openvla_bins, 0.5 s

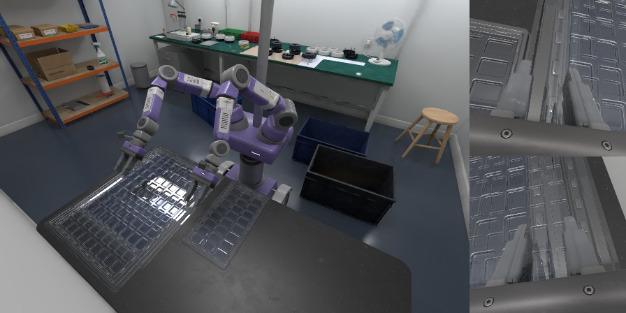R -488 61 949, -44 88 -18, -85 -34 41, 36. L -160 166 828, -44 88 -18, -85 -34 40, 36. Camera 742, 1 -76 -65

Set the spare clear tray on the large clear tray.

96 129 145 128 128 129 93 97 129 145 128 128 128 93
